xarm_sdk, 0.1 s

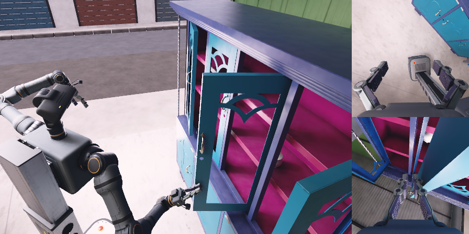R 314 -552 946, 32 -70 64, 92 40 -3, 13. L 416 326 1109, 25 -20 -95, -7 -98 19, 106. Camera -332 -787 1835, 72 40 -56, 49 -87 0
right.set_servo_cartesian([313.8, -552.4, 946.1, -2.5, 50.3, -68.3])
right.set_gripper_position(101)
left.set_servo_cartesian([415.7, 326.3, 1108.8, 168.5, -15.2, -0.9])
left.set_gripper_position(850)

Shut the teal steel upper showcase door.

right.set_servo_cartesian([375.9, -522.0, 947.3, -2.9, 52.3, -64.7])
left.set_servo_cartesian([416.2, 326.4, 1108.6, 168.4, -15.2, -0.9])
